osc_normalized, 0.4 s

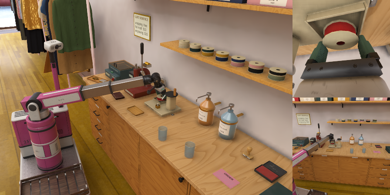R 280 984 78, -5 35 -93, -99 -14 0, 83. Camera 1902 103 983, -81 37 -45, 41 91 0

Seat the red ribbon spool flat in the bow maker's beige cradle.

[-0.002, 0.000, -0.075, 0.000, 0.000, 0.000, -0.62]
